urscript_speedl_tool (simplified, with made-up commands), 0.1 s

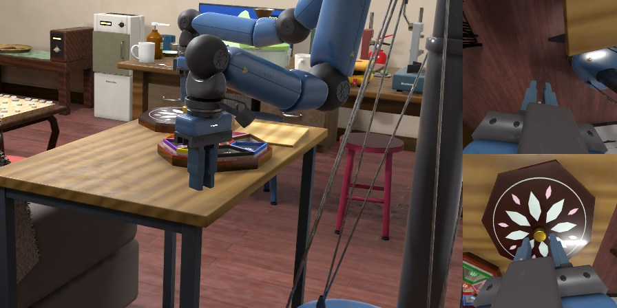R -111 395 2094, 0 100 0, 22 0 97, 39. L -34 380 1206, 0 100 0, 72 0 70, 16. Base. Camera 480, 1 26 97, 100 -5 0

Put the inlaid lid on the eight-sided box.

right: speedl(in_tool([0.001, -0.001, 0.030, 0.00, 0.00, 0.00]), a=5)
right: rq_move(148)
left: speedl(in_tool([0.000, 0.000, 0.000, 0.00, 0.00, 0.00]), a=5)
left: rq_move(211)
set_base([0.000, 0.000, 0.00])
